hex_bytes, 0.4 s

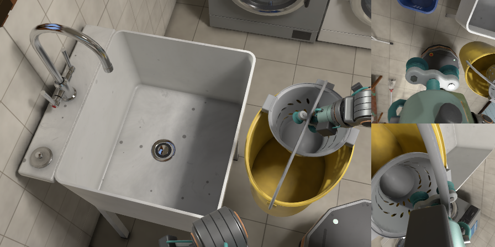R 222 986 484, -59 77 24, -72 -64 28, 40. L -3 835 131, 0 100 0, 26 0 97, 40. Camera 1989, -7 89 44, 100 8 0

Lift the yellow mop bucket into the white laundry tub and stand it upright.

7FF9286A680080080000080280D62D800800800000
